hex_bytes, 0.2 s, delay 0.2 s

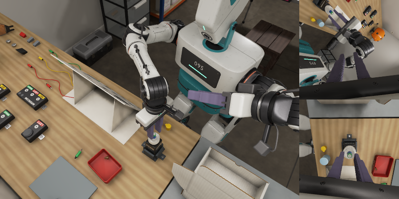R 17 753 406, 0 100 0, -72 0 -70, 30. L 128 480 370, -61 53 59, -79 -50 -37, 28. Base. Camera 919, 0 80 60, 100 0 0

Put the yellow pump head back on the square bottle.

78D5E37A8800800800A78800800800800800800C83800800800
